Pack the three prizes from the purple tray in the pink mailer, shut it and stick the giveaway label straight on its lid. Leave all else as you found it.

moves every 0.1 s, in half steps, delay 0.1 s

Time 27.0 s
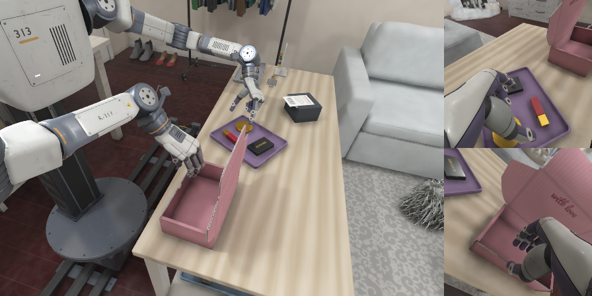C543 R487631374501600504597500474030t515525624i521569625m504570625r487570622l472571609e420568307 L530637448459585466436500576060t515504624i516403625m506456574r490460566l478461559e464597523

R498480398535502490500
R500482400535502490500e392498438
R500482400535502490500
R500482400535502490500
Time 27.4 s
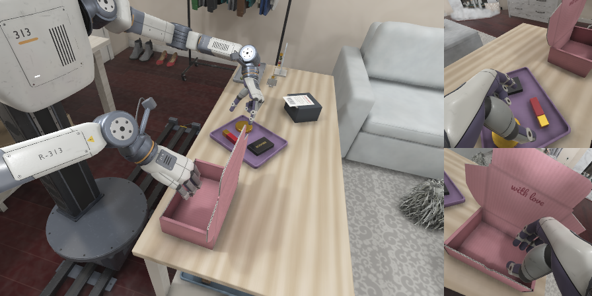C543 R487626354508596528596499473030t515525624i521569625m504570625r487570622l472571609e398569291 L530637448459585466436500576060t515504624i516403625m506456574r490460566l478461559e464597523

R498484400535502490500
R498484402535502490500
R500482400535502490500
R500482400533502490500
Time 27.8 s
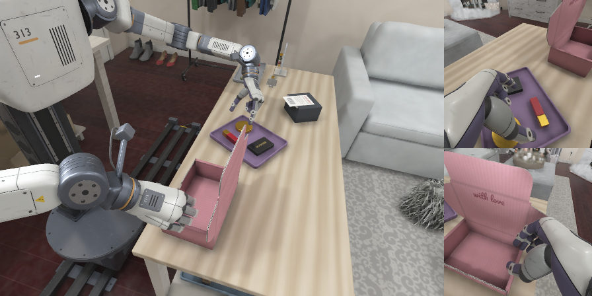C543 R487622335515585551596500472030t515525624i521569625m504570625r487570622l472571609e380569285 L530637448459585466436500576060t515504624i516403625m506456574r490460566l478461559e464597523

R500484400533502490500
R500484402535502490500
R499486414533502490500
R499490452520500493500
